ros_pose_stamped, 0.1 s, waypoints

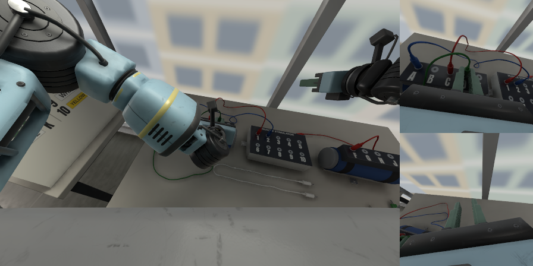R 563 -349 1055, 82 8 -57, 9 -100 -1, 25. L 508 -71 933, 84 -25 -48, -28 -96 1, 12. Base. Head 0 54. Camera 184 1 1305, 59 0 -81, 0 -100 0
right_pose: {position: {x: 0.5629, y: -0.3492, z: 1.0554}, orientation: {x: -0.885, y: -0.040, z: -0.463, w: 0.024}}
right_gripper: {position: 0.0252}
left_pose: {position: {x: 0.5079, y: -0.0714, z: 0.9328}, orientation: {x: 0.853, y: -0.119, z: 0.504, w: 0.073}}
left_gripper: {position: 0.0115}
base: {forward: 0.0000, left: 0.0000, turn_left: 0.000}
head: {pan: -0.001, tilt: 0.944}

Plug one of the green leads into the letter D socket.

right_pose: {position: {x: 0.5645, y: -0.3493, z: 1.0554}, orientation: {x: -0.883, y: -0.035, z: -0.467, w: 0.020}}
right_gripper: {position: 0.0251}
left_pose: {position: {x: 0.5090, y: -0.0724, z: 0.9226}, orientation: {x: 0.857, y: -0.120, z: 0.496, w: 0.074}}
left_gripper: {position: 0.0000}
base: {forward: -0.0003, left: 0.0005, turn_left: 0.001}
head: {pan: -0.001, tilt: 0.935}
